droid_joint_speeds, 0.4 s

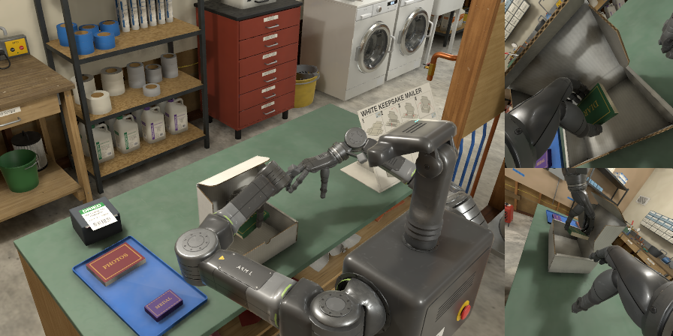R joints 46 54 -29 89 108 -72 -41, 499 -252 978, 2 38 -93, 47 81 34, 96, tips 15 -12 123, 21 104 125, 4 106 125, -13 107 122, -28 104 103. L joints 87 13 -82 93 49 -89 77, 527 -32 977, 0 0 -100, -100 1 0, 69, tips 15 -6 125, 21 -90 125, 4 -91 125, -13 -85 121, -28 -87 109. Torso joints 288. Base. Camera -290 721 1869, 61 -57 -54, -68 -74 1

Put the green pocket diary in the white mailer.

[0.00, 0.00, 0.00, 0.00, 0.00, 0.00, 0.00, 0.00, 0.000, 0.000, 0.000, 0.000, 0.000, 0.000, 0.000, 0.000, 0.000, 0.000, 0.000, 0.000, 0.000, 0.000, 0.000, -0.17, 0.01, -0.10, -0.01, -0.18, 0.12, 0.06, 0.43, 0.000, 0.000, 0.000, 0.000, 0.000, 0.000, 0.000, 0.000, 0.000, 0.000, 0.000, 0.000, 0.000, 0.000, 0.000, 0.000, 0.000, 0.000, 0.000]
